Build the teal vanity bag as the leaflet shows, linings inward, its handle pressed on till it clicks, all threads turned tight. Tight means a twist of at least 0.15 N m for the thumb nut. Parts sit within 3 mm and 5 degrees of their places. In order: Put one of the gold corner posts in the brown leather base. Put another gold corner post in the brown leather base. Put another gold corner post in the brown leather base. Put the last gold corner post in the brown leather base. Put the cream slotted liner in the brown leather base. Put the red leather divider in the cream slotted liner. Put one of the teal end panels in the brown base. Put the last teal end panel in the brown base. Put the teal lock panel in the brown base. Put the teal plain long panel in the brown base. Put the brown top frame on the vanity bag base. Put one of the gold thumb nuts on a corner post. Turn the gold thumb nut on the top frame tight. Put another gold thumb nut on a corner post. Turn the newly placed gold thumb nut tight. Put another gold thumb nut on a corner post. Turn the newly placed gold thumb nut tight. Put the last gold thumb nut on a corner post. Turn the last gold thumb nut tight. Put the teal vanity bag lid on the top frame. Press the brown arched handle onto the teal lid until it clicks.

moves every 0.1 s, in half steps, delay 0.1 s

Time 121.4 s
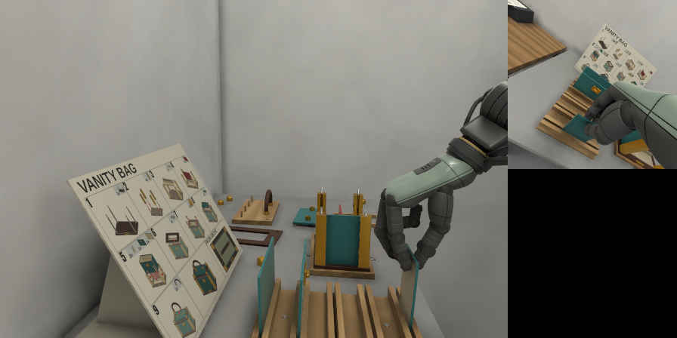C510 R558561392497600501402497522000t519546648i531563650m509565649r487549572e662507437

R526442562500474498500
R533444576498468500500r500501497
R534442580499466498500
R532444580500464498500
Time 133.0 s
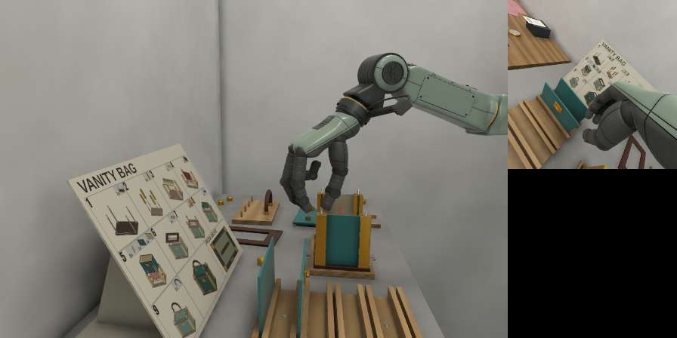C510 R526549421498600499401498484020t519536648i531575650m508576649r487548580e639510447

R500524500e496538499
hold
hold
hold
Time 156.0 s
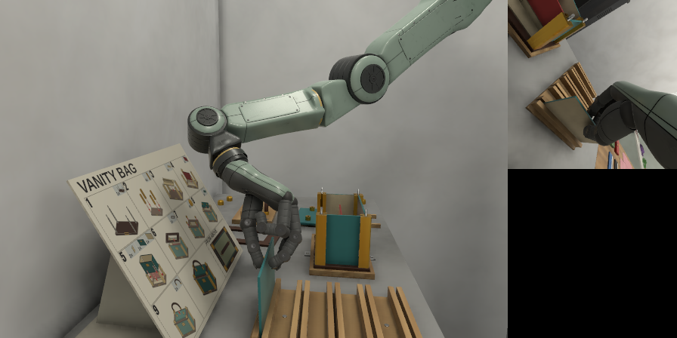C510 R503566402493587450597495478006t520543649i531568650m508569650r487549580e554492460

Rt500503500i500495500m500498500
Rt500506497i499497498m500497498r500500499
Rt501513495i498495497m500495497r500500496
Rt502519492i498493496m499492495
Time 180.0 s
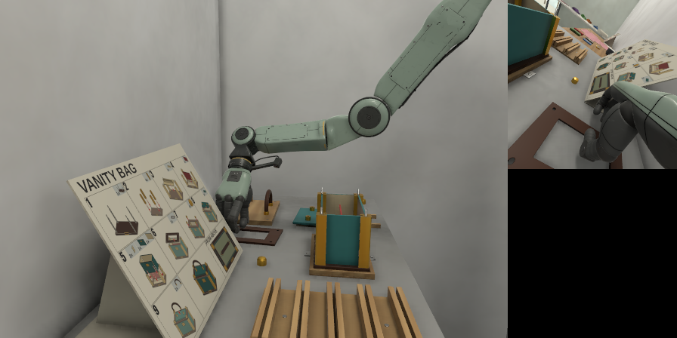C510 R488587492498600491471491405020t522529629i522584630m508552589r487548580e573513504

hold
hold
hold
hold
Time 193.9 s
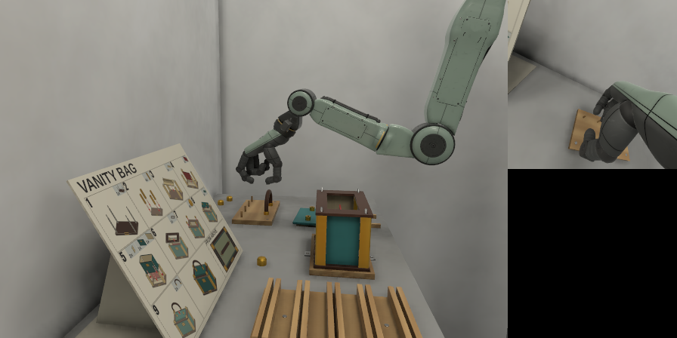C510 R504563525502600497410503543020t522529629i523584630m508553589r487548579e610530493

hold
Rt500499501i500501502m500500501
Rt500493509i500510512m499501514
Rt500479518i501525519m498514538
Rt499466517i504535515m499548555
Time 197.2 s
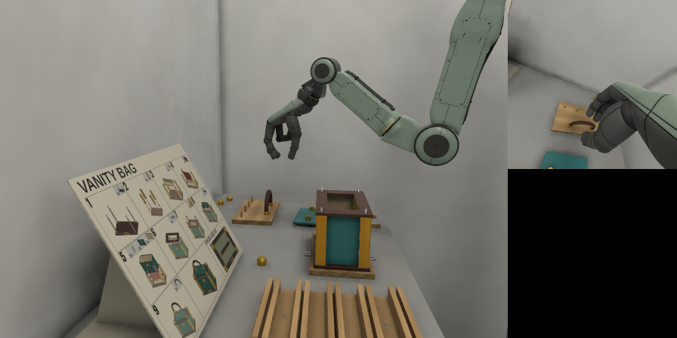C510 R520544535502600498415502553031t520531649i531580650m508581649r487548580e614531495

R443562566502508502500i500502500r500500501
R437556565502506502500
R431550564502506502500
R427546563504506503500
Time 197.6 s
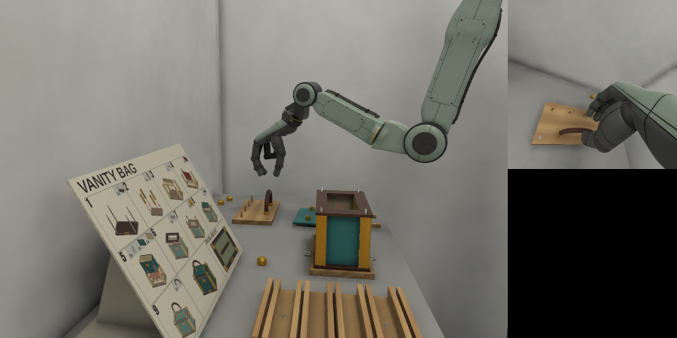C510 R509559549501600498418502558032t520531649i531581650m508582649r487549580e608529499

R425542563504504503500
R425540561502504502500
R428536557502506502500
R431532551
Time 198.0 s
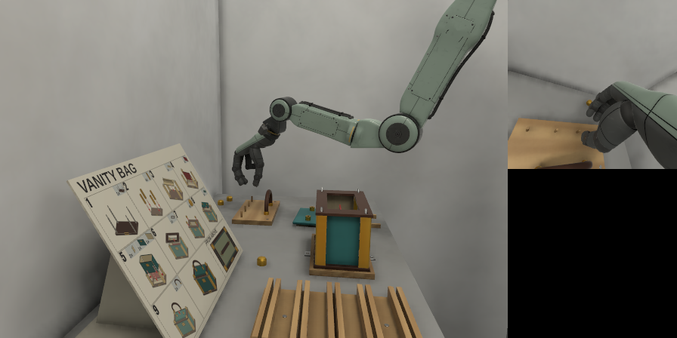C510 R493569563501600498420502561032t520531649i531582650m508582650r487549580e594524508

R433528548504502503500
R442524543504504503500
R449520536
R452518535502502502500
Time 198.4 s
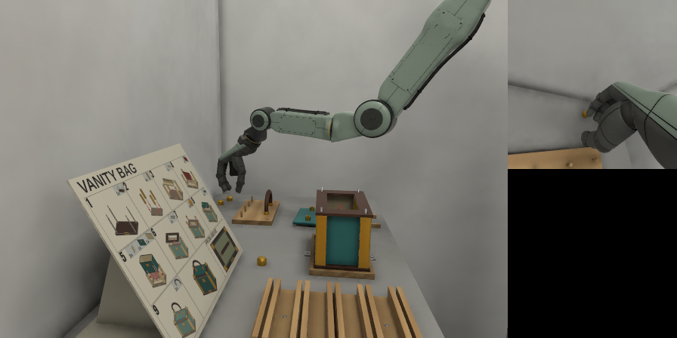C510 R478577575501600499423501563032t520531649i531582650m508582650r487549580e577512518

R459514530502502502500
R468510523
R480504513
R491498505
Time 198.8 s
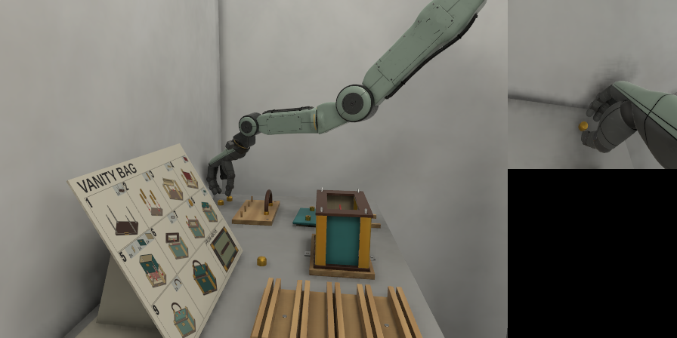C510 R471581581501600500423501564032t520531649i531582650m508582650r487549580e569503523

hold
hold
hold
hold
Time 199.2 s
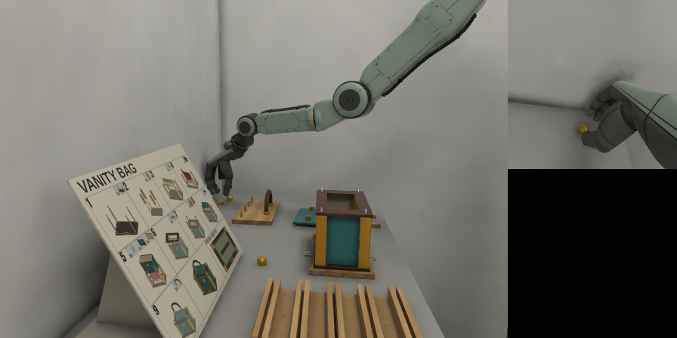C510 R470581581500600500423500564032t520531649i531582650m508582650r487549580e569503523

hold
R500516502
R499532504500502500500
R500538502
R498536502
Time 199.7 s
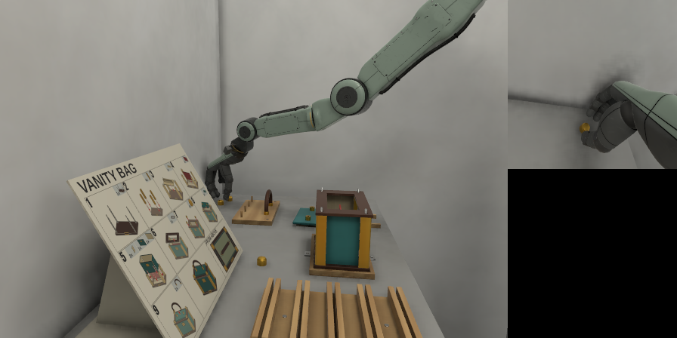C510 R470586581500600500424500565032t520531649i531582650m508582650r487549580e566500525

R500522500
hold
hold
hold
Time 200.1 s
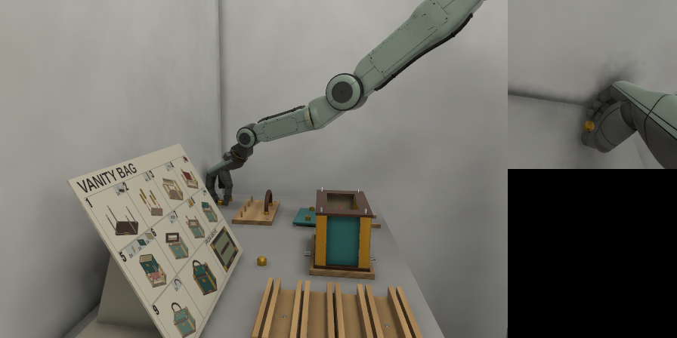C510 R470589581500600500424500565032t520531649i531582650m508582650r487549580e564498526

Rt500502500i500498500m500499500
Rt500505500i500495500m500496500
hold
Rt500504500i500495500m500496500
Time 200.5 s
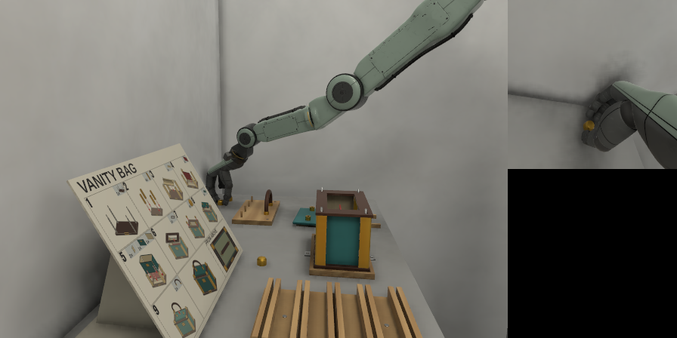C510 R470589581500600500424500565025t520535649i531578650m508579650r487549580e564498526

Rt500504500i500495500m500496500
Ri500495500m500496500
Rt499504500i500495500m500496500
Rt500499500i500499500m500495500
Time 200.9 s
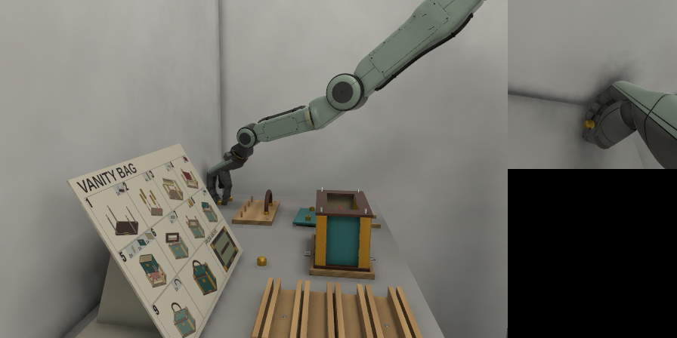C510 R470589581500600500424500565017t520538649i531573650m508574650r487549580e564498526

Rt500499500
Rt500501500i500498500m499500500
Rt500509498i499495499m500499499r500500499
Rt501515496i499493498m500497498r500500496
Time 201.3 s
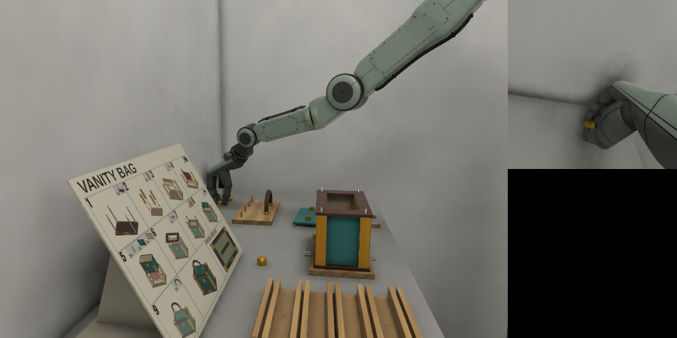C510 R470589581500600500424500565015t519538649i531572650m508573650r487549580e564498526

R500498500t501511497i499495498
R502480498500498500500t501508498r500500496
R505460497500496500500t502510497i499494498m499495498r500500497
R511454492500492500500t502512497i499493498r500500497
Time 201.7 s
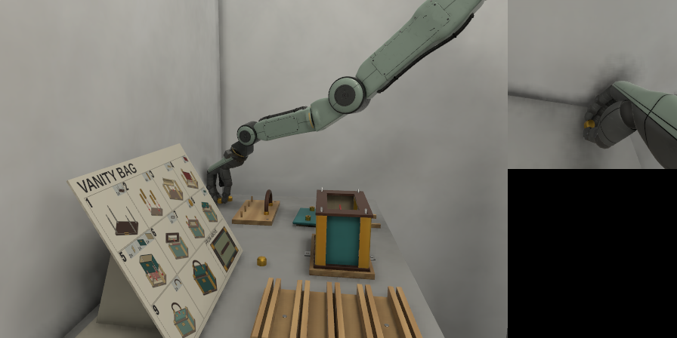C510 R470586581500600500423500564013t519539648i531571650m508573649r487549575e566500525

R521458485500486500500t502514496m500494498r500500497
R528462478500482500500t502515495i499492497m500493497r500501497
R530458477498478500500t502516495i498491497m500492497r500501497
R535450471498474500500r500501497
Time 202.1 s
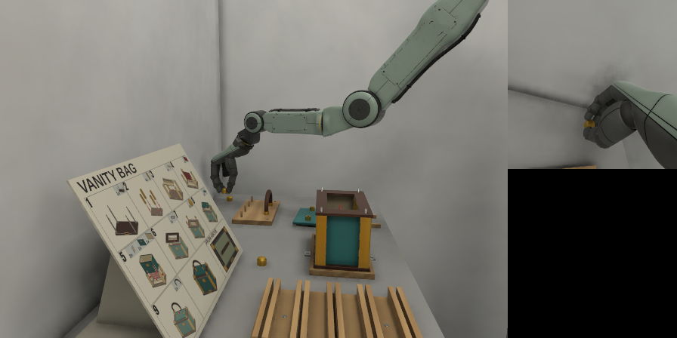C510 R475577577500600501416500555012t519540648i531571650m508572649r487549571e575509521

R542444468500470500500i498491497r500501497
R548438465498468500500
R551434462498466500500
R549432461498464498500t503516495r500501499
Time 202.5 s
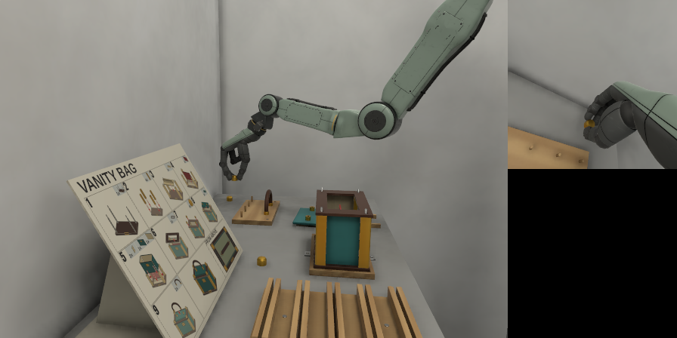C510 R485563570499600501406499534012t519540648i531571650m508572649r487550568e585517517

R549432461498464498500
R549434463498466498500
R546440467498468498500
R534452475498476498500
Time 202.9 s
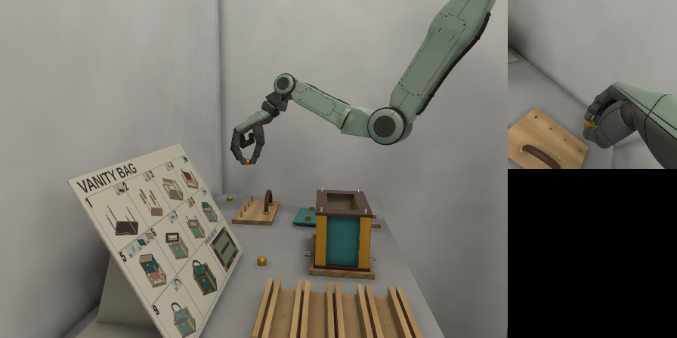C510 R496549562499600501400499509012t519540648i531571650m508572649r487551567e592521516

R521470483498484498500
R510486491
hold
R498500500498498500500
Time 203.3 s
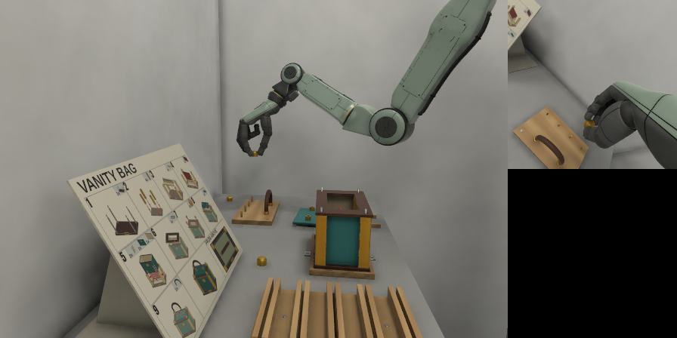C510 R500543558500600501400500499012t520540648i531571650m508572649r487551567e593521516

hold
hold
hold
B496500502
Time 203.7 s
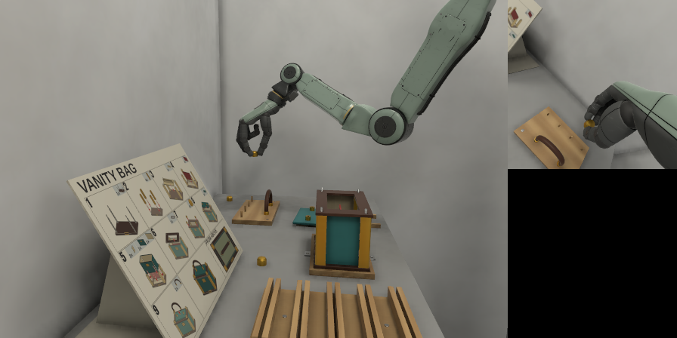C510 R500543558500600500400500498012t520540648i531571650m508572649r487551567e593521516

B489500505
B480500510
B471500514
B463499519
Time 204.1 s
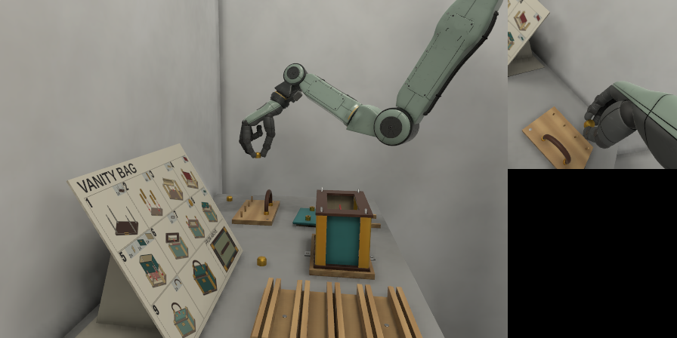C510 R504543553500600500400500496012t520540648i531571650m508572649r487551567e596521514

R504496499 B456499522
R500498498 B450499523
B446499525
B443498527
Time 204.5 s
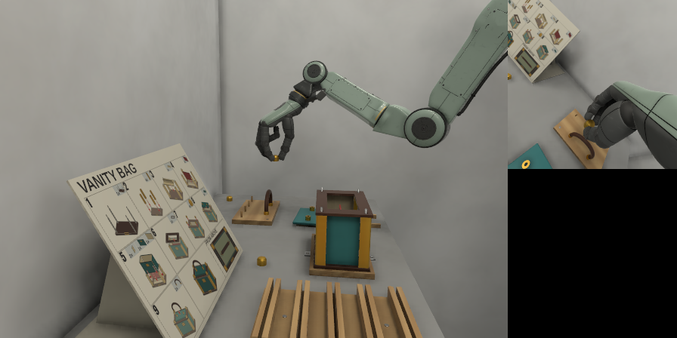C510 R520543531500600500401500488012t520540648i531571650m508572649r487551567e616521498

B441498528
B441499526
B442499526
B444499527
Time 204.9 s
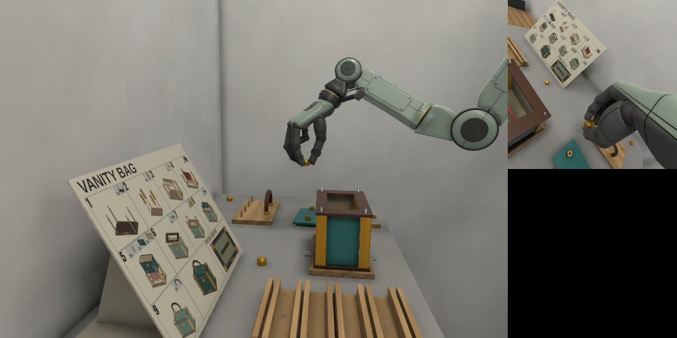C510 R540543509500600500402500480012t520540648i531571650m508572649r487551567e639521485

B448499525
B454499521
B461499519
R498502504 B468499515
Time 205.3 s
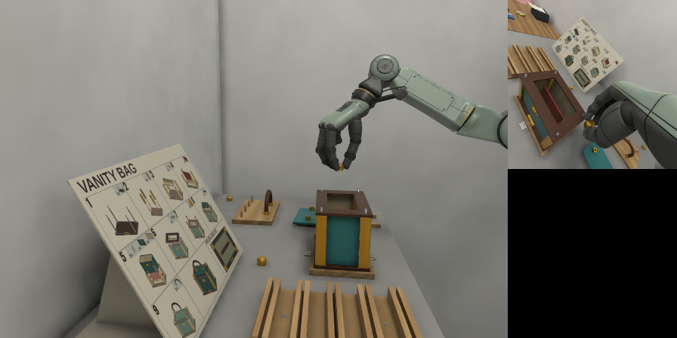C510 R556543494500600500404500473012t520540648i531571650m508572649r487551567e653521477

B476499510
B486500505
B495500502
hold
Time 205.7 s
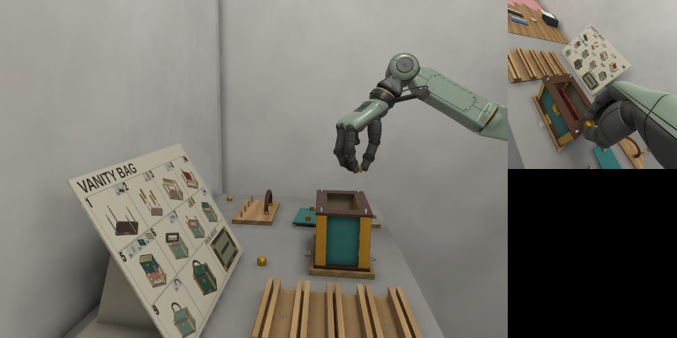C510 R564543487499600500404499471012t520540648i531571650m508572649r487551567e664521472

hold
hold
hold
hold
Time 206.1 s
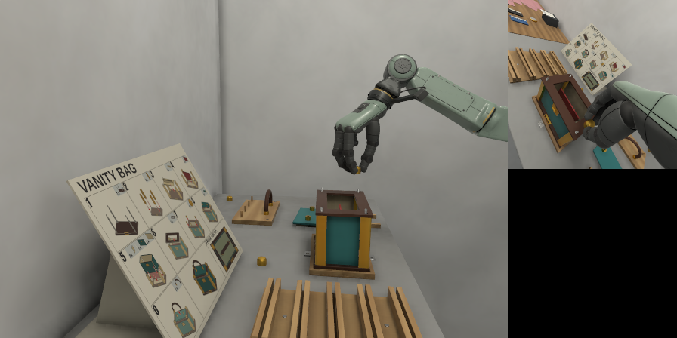C510 R563543487500600500404500471012t520540648i531571650m508572649r487551567e663521472

hold
hold
R500516500
R503528499
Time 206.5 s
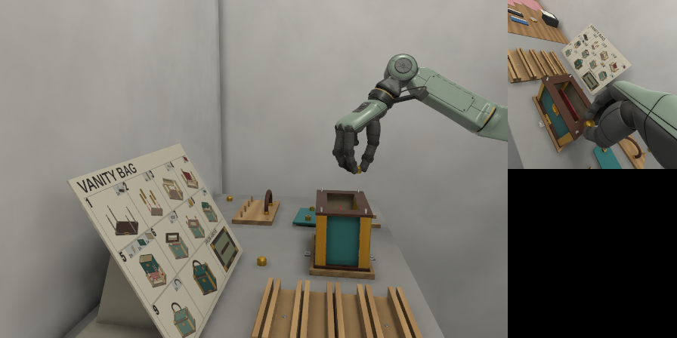C510 R563543487500600500404500471012t520540648i531571650m508572649r487551567e663521472

R504534497
R504532497
R503520499
R500504500500500500500
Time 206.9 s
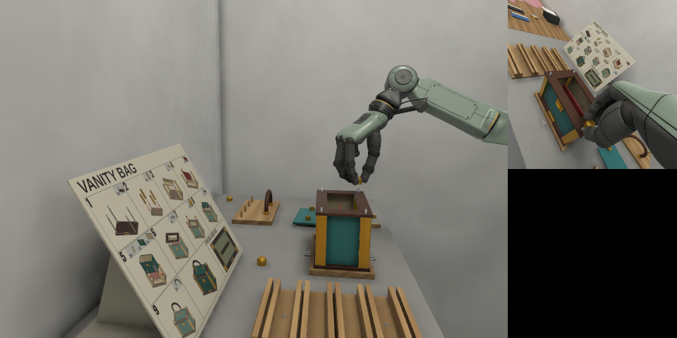C510 R564551487500600500404500471012t520540648i531571650m508572649r487551567e666522471

hold
hold
R500500500
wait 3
R503506499502500501500
R503512499503500504500
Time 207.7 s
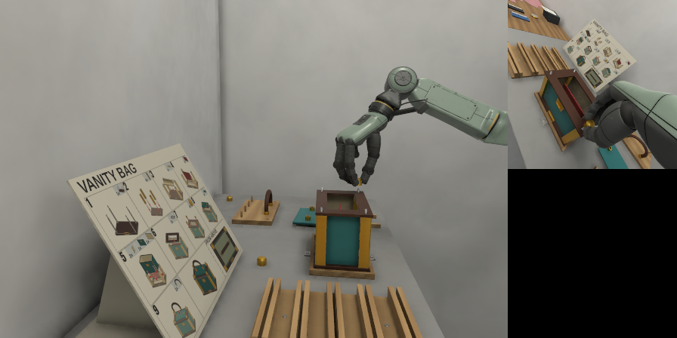C510 R563551487500600500404500471012t520540648i531571650m508572649r487551567e666522471

R503512499
R503512499
R502514501
R500512500
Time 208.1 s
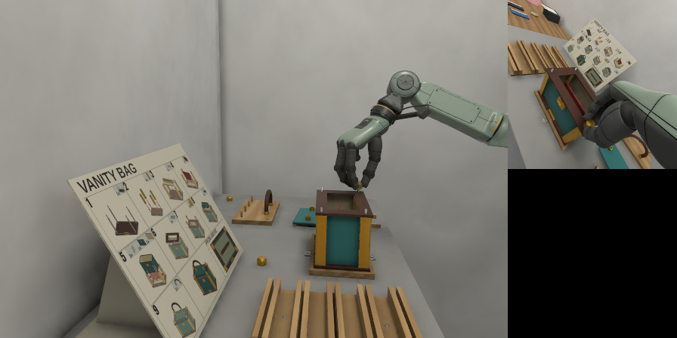C510 R564554487498600501404499471012t520540648i531571650m508572649r487551567e668523470

R498508499
hold
hold
R498504499500530500500
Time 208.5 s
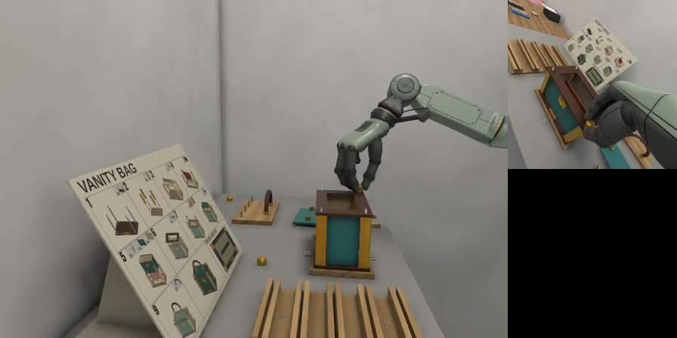C510 R564555487498600501404499471012t520540648i531571650m508571649r487551567e669523470

R498504499500558500500t502515496i498491497
R501502498502568501500
R500502500502570501500
R500504500500568500500
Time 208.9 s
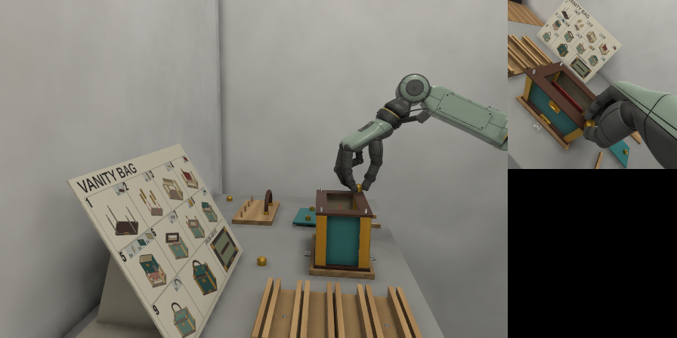C510 R564555487499600502401499512011t519540648i531571650m508571649r487551567e673526464

R500502500500566500500
R500502500501566498500
R500502500501568498500
R500502500503570499500
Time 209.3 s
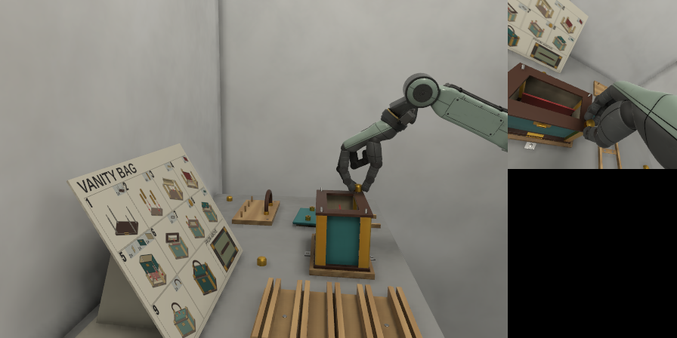C510 R564555487500600502416499554011t519540648i531571650m508571649r487551567e672526460

R499502502503572499500
R499502502500576500500
R499502502500578500500
R499502502501580498500
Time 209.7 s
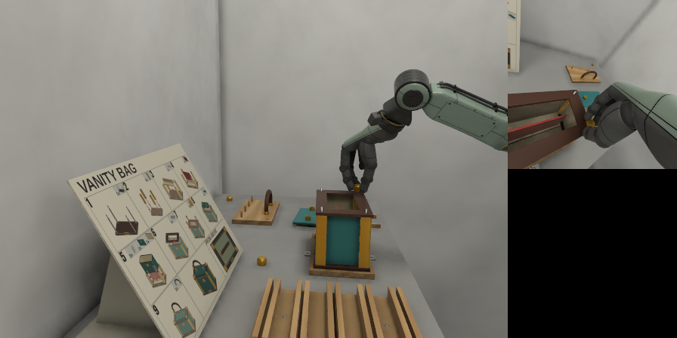C510 R564555487501600502457499590011t520540649i531570650m508571649r487551567e663522456

R500502500501580498500
R500502500500580500500
R500502500498558499500
R502500501499524497500
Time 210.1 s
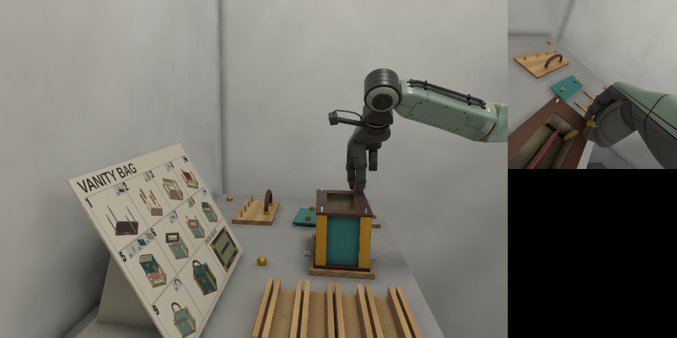C510 R564555487501600501518498598011t519540649i531570650m508571649r487551567e647512455

R502500501500506500500
hold
Rt502514495i498492497m500495497
R500502500500496500500t501507498i499496499m500498499
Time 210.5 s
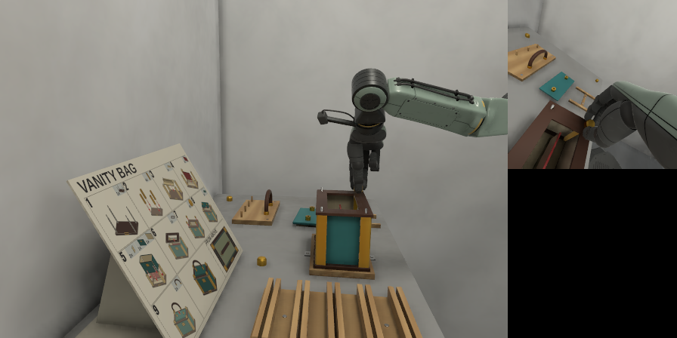C510 R564555487502600501529499596011t520540649i531570650m508571649r487551567e643510455

Rt499500500i500500501m500500501
R500500500500494500500t500499500i500501500m500501500
R499500502499492502500
R497502501498490504500t500499500i500501499m500501500
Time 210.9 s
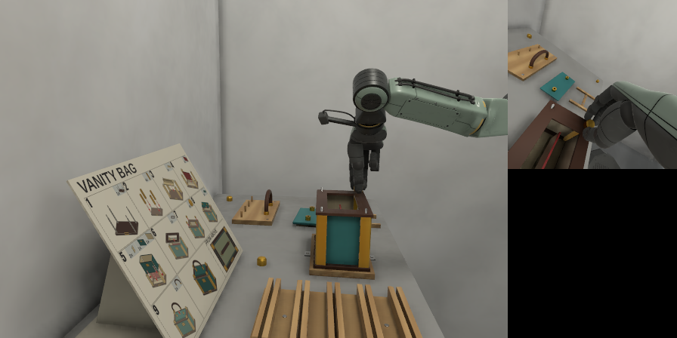C510 R564555487502600501526498597015t519538649i531572650m508572649r487551567e644510455

R497500501498488504500t500499500i500502500m500502500
R498500499498468504500t500495500i500506500m500506500r500499501
R498500499499438502500t500494500i500506500m500508500r500498506
R500500500500422500500t500496500r500497508
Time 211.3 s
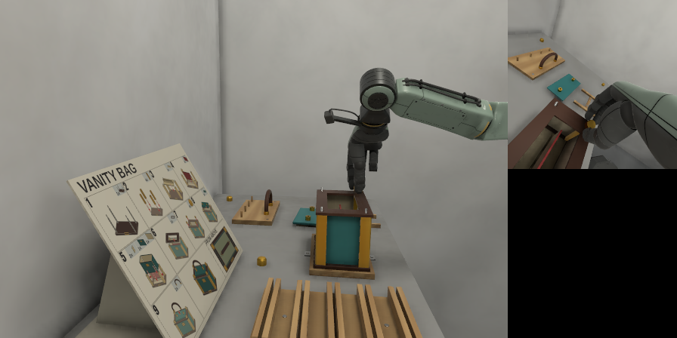C510 R563555487500600500506500600022t519535649i531575650m508576649r487551568e652516455

R502498501500420500500t500499500m500502501r500498508
R502498501499422502500t500501500r500499506
R500500500499424502500m500498500r500500504
R500500500499426502500m500499500
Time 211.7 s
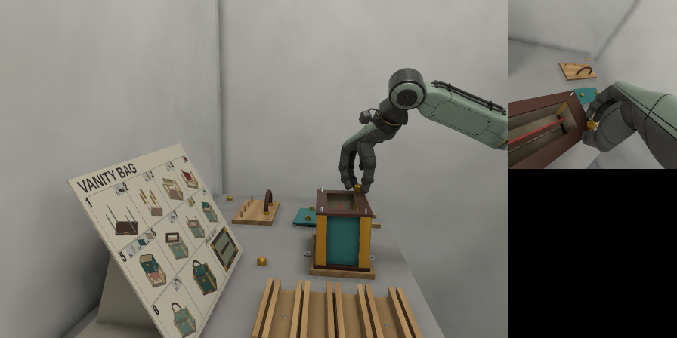C510 R564555487501600500454501589028t519532649i531578650m508580650r487548577e663522457

R500500500499428502500
R499500502499430502500r500500501
R499500502499432502500i499501500
R500500500499434502500
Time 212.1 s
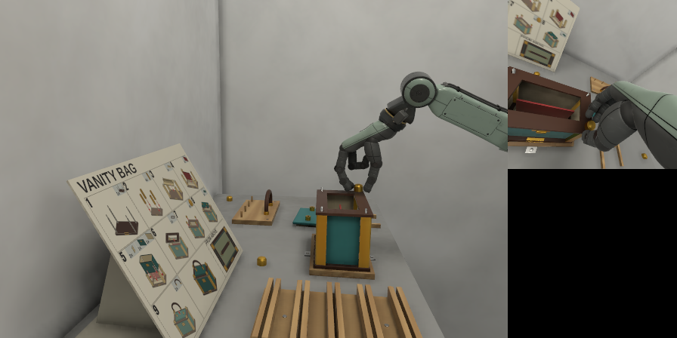C510 R563555487501600500414501551027t519533649i531578650m508579650r487548579e671526461

R500500500499432502500
R499500502497432501500
R499500502498432499500
R500500500500430500500
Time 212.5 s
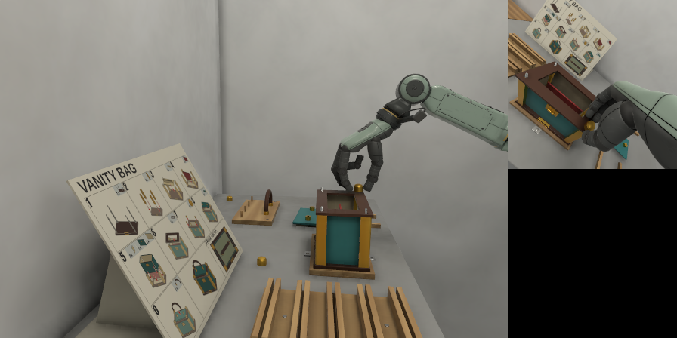C510 R564555487500600500400500495027t519533649i530579650m508579650r487548580e670524468

R500500500498428499500
R499498502498426499500
R499498502498424499500
R500500500498422499500
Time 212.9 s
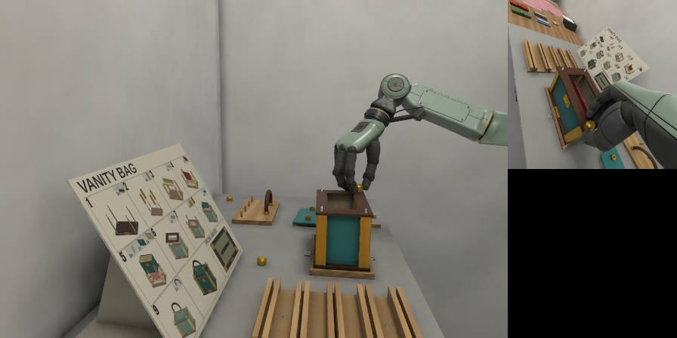C510 R564555487500600501414500449027t519533649i530579650m508579650r487548580e663520474

R498500499498420499500
R498498499498418499500
R500498500499420497500
R500498500501426498500
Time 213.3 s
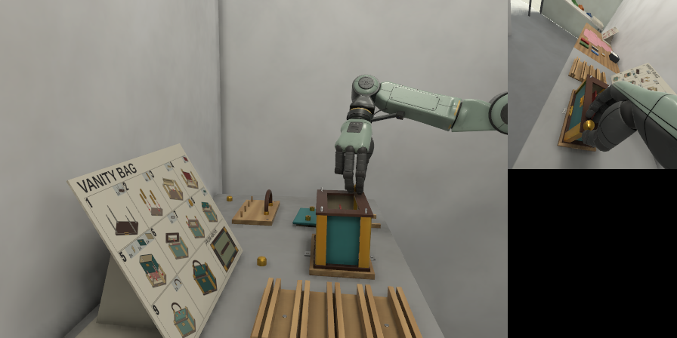C510 R563555487500600500460500408027t519533649i530579650m508579650r487548580e649509481

R500498500500430500500
R500498500500452500500
R500496500501480498500
hold
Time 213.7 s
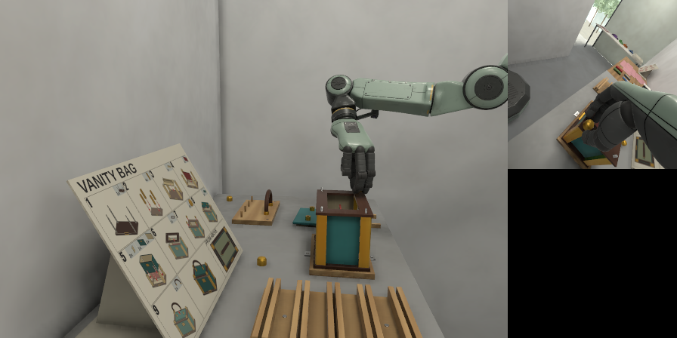C510 R563555487500600500508500400027t519533649i530579650m508579650r487548580e635496484

hold
Rt500501500m500499500
Rt500505500i500496500m500496500
Rt500505500m500495500
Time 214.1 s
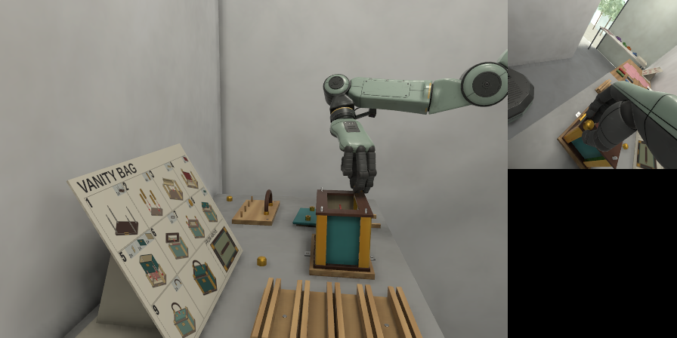C510 R563555487500600500510500401026t519533649i530579650m508579650r487548580e634495484

Rt500505500i500495500m500495500
Rt500500499i500495500m500495500
Rt500499500i500495500m500495500
Ri500495500m500495500
